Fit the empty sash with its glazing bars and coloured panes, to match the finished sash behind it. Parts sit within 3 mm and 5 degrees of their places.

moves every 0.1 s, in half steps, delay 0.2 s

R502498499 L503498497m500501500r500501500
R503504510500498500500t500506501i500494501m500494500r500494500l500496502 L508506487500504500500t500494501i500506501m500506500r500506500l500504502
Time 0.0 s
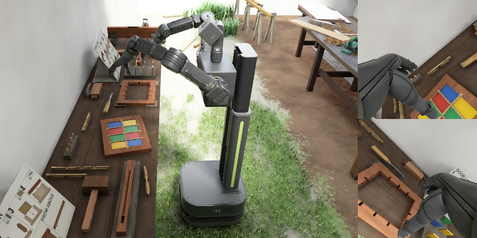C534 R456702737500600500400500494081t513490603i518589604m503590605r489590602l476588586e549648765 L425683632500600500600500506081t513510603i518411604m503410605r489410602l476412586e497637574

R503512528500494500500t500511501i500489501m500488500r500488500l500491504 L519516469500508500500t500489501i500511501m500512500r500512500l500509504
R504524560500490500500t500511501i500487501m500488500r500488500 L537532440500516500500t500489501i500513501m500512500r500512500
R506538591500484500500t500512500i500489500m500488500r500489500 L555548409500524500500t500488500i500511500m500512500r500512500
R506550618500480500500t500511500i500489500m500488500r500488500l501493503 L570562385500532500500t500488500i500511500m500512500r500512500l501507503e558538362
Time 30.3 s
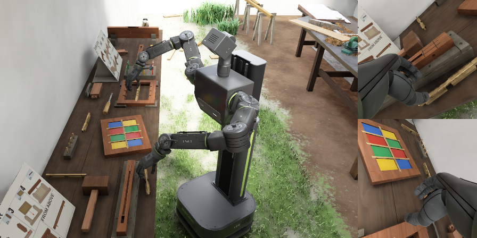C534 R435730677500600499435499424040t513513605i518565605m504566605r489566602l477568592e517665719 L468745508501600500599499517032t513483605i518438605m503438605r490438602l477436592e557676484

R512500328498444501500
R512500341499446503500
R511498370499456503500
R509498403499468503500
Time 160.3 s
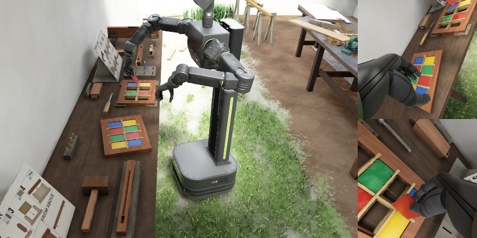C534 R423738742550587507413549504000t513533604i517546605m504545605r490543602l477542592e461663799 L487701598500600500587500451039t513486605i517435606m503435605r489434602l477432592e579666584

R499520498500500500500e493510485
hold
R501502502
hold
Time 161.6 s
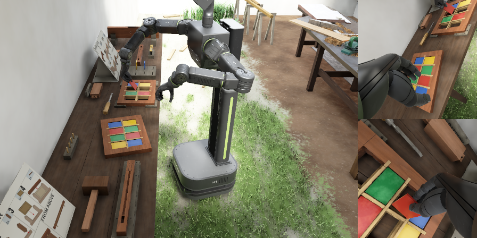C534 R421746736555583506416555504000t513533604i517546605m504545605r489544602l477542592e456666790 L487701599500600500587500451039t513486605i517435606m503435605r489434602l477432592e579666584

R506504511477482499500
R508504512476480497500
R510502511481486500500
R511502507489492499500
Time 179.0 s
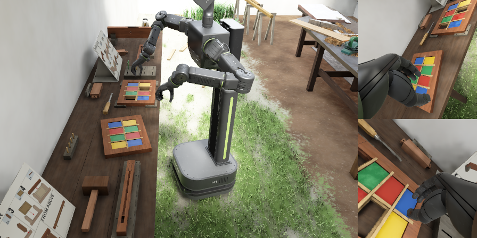C534 R432739753506600500400506497021t512522604i518556605m504556605r489557602l477558592e476661816 L487701599500600500587500451039t513486605i517435606m503435605r489434602l477432592e579666584

R477498665501500504500
R477498665501500504500
R477498665499500504500
R477498665500500506500
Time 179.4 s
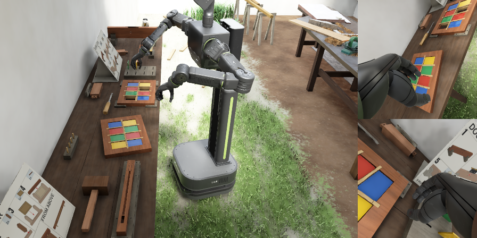C534 R428739779504600500400504497021t512522604i518556605m504556605r489557602l477558592e495662828 L487701599500600500587500451039t513486605i517435606m503435605r489434602l477432592e579666584

R477498665e559500515
R478498660e541502510
R481500649501500504500
R484506614501500504500
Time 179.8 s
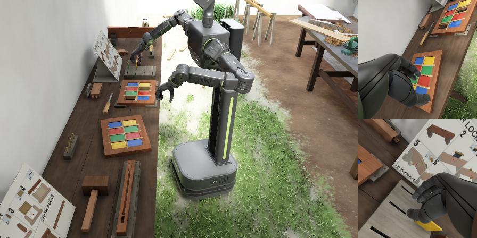C534 R424739804502600499400502497021t512522604i518556605m504556605r489557602l477558592e508662832 L487701599500600500587500451039t513486605i517435606m503435605r489434602l477432592e579666584

R491512576
R496512539
R499508517
hold
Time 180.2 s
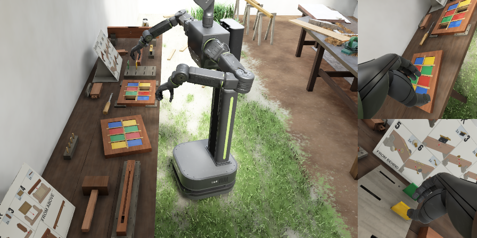C534 R422740822501600499400501497021t512522604i518556605m504556605r489557602l477558592e510662833 L487701599500600500587500451039t513486605i517435606m503435605r489434602l477432592e579666584

R503500501
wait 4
R503500497
hold
hold
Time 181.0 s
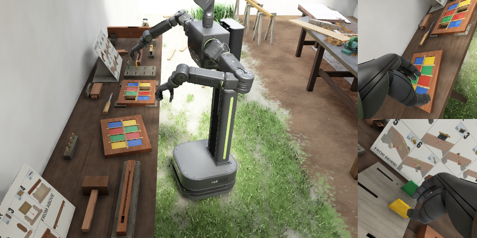C534 R421741823501600500400501497021t512522604i518556605m504556605r489557602l477558592e510662833 L487701599500600500587500451039t513486605i517435606m503435605r489434602l477432592e579666584

hold
R502498499
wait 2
R502514499t500505500i500496500m500496500r500495500l500496500
R503530501t501504500i500498500m500499500
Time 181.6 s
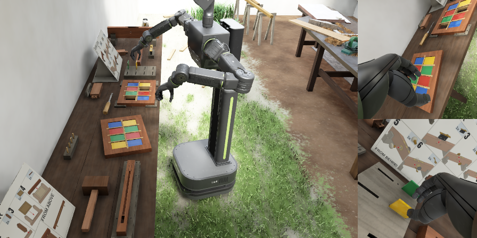C534 R422741823501600500400501497021t512522604i518556605m504556605r489557602l477558592e510662833 L487701599500600500587500451039t513486605i517435606m503435605r489434602l477432592e579666584

R501542502t500501500m500498500r500498500l500498500
R501542502t500501500i500499500r500499500l500498500
R501530502t501505498i500497499m500498499
R502514499501500502500t500501500i500499500m499500500
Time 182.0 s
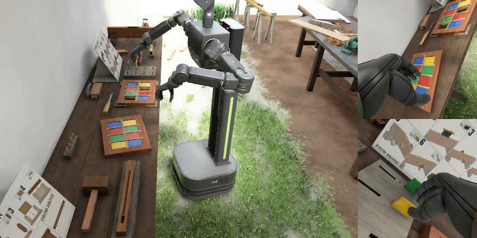C534 R422745823501600500400501497016t512525604i518554605m504554605r489553602l477555592e508662832 L487701599500600500587500451039t513486605i517435606m503435605r489434602l477432592e579666584

Rt500504499i500498500m500499500
Rt500498501r500498500l500497500
Rt500502501i500496500m500496500r500495500l500494500
Rt500502501i500495500m500495500r500495500l500494500
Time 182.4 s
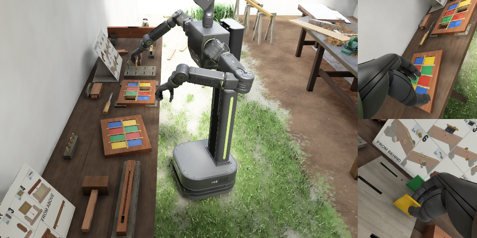C534 R421748823500600500400500497012t513528604i518552605m503553605r489553602l477553592e506662832 L487701599500600500587500451039t513486605i517435606m503435605r489434602l477432592e579666584

Rt500504500r500495500l500494500
Rt500505500i500495500m500495500r500495500l501495500
Rt500505500i500495500m500495500r500495500
Rt500505500i500495500m500495500r500496500
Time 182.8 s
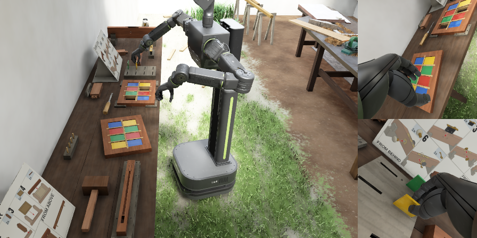C534 R421748823500600500400500497005t513530605i518547605m504548605r489547602l476546592e506662832 L487701599500600500587500451039t513486605i517435606m503435605r489434602l477432592e579666584

Rt500502499i500498499m500500499r500499500l500498500
Rt501508497i500497498m500500499r500498499l500498500
Rt501512496i499496498m500499499r501497499
Rt501511496r501498499
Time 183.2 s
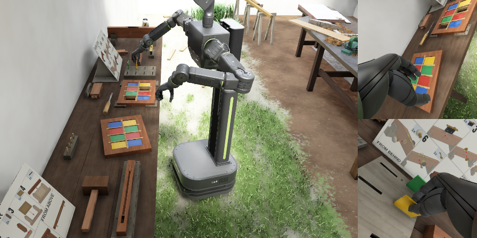C534 R421748823500600500400500497002t513531605i518545606m503545605r489544603l477543592e506662832 L487701599500600500587500451039t513486605i517435606m503435605r489434602l477432592e579666584

Ri499495498m500498499
Rr500497499
hold
hold
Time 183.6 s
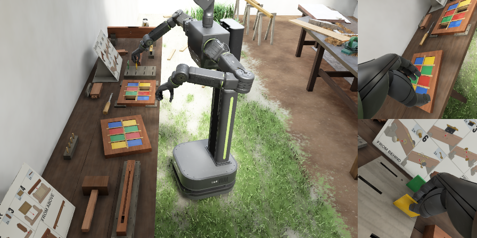C534 R421748823500600500400500497000t513533604i517545605m503545605r490545603l477542592e506662832 L487701599500600500587500451039t513486605i517435606m503435605r489434602l477432592e579666584

R502478499
R502458499
R501436491499502498500
R500430475500502494500
R500446435501502489500
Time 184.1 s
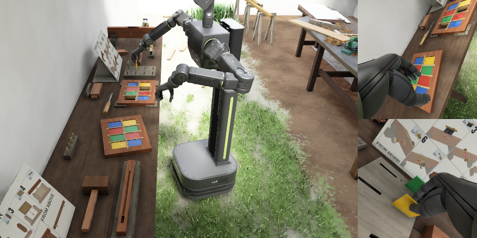C534 R421746823500600500400500497000t513532604i517545605m503545605r489544603l477542592e507662832 L487701599500600500587500451039t513486605i517435606m503435605r489434602l477432592e579666584

R499468391503502484500
R498486356505502482500
R497496335504502480500
R499498328503502478500
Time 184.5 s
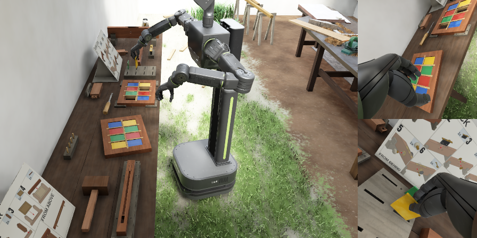C534 R421738815505600500400505498000t513533604i517546605m503545605r489543603l477542592e508661833 L487701599500600500587500451039t513486605i517435606m503435605r489434602l477432592e579666584

R501498325503502478500e389496454
R501498325503502478500t500509497i500493498e379494442
R501498325503502478500e374490427
R499498326503502478500e371490411
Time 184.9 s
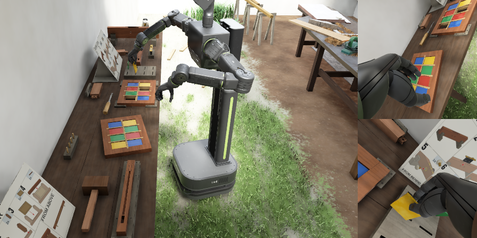C534 R421737789516599503401516499000t513533604i517546605m503545605r489543603l477542592e495662828 L487701599500600500587500451039t513486605i517435606m503435605r489434602l477432592e579666584

R501498325503502478500e375494397
R501498325503502478500e378496382
R501498325503502478500e387498370
R501498325503502478500e399500362
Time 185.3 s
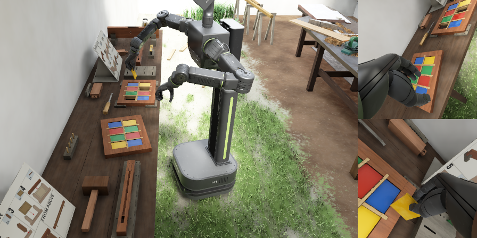C534 R421737762528596504404528501000t513533604i518545606m503545605r489543603l477542592e475660816 L487701599500600500587500451039t513486605i517435606m503435605r489434602l477432592e579666584

R501500325503502478500e410506350
R503500325503502478500e421504338
R501500327502502479500e436498334 Le496498499
R502504342502502480500e452502339
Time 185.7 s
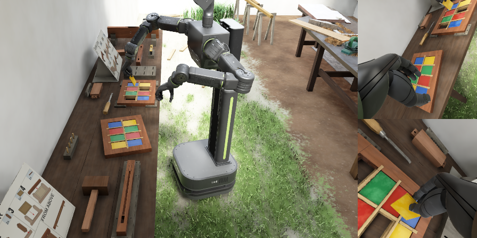C534 R421737735540592506408540503000t513533604i518545606m503545605r489543603l477542592e458660795 L487701599500600500587500451039t513486605i517435606m503435605r489434602l477432592e579666584

R501510365501502483500e471502356 Le502492499
R502526409e485508394
R501536451500500494500e493512433 Le500492500
R501534485e497514465
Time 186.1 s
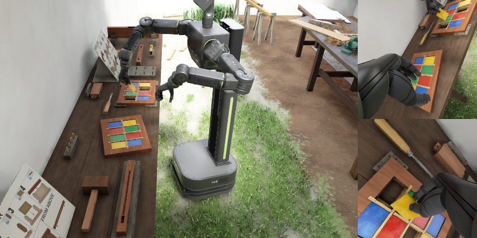C534 R421738710550586507414550505000t513533604i518545606m503545605r489543603l477542592e450660770 L487701598500600500587500451039t513486605i517435606m503435605r489434602l477432592e579667584

Rt499509497r501498499 Le497504499
hold
hold
hold
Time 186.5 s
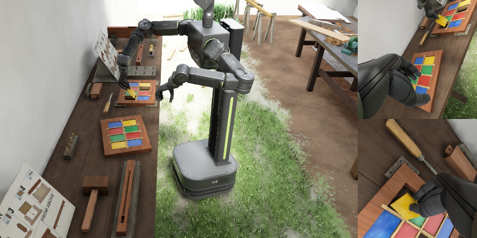C534 R421743703553584508415553505000t513533604i518545606m503545605r489543603l477542592e449662762 L487701598500600500587500451039t513486605i517435606m503435605r489434602l477432592e579667584

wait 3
R501498504
hold
R501498504
hold
hold
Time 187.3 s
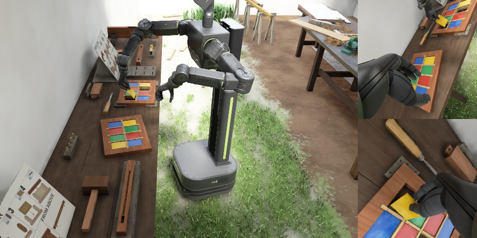C534 R421743703553585508415552505000t513532604i518545606m503545604r490543602l477542592e449662762 L487701598500600500587500451039t513486605i517435606m503435605r489434602l477432592e579666584

R501504504496500501500
R502510506496498501500
R502514506
R503516503
R504512501498500501500
R505508496496498501500
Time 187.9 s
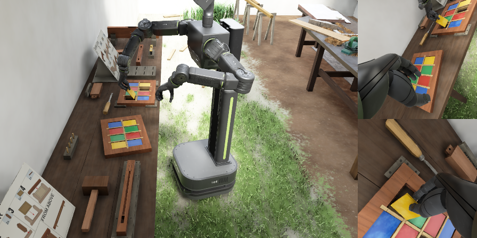C534 R421744704552585507415552504000t513532604i518545606m503545604r490543602l477542592e449662763 L487701598500600500587500451039t513486605i517435606m503435605r489434602l477432592e579666584

R506504500490492501500
R506504504483486499500
R506504511477482499500
R507504515477482499500
